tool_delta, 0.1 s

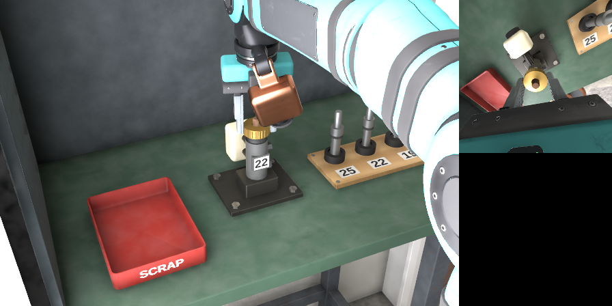R 31 489 801, 0 100 0, 100 0 7, 45. Camera 1453, -2 56 83, 100 3 0

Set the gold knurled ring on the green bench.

R500500496500500500490
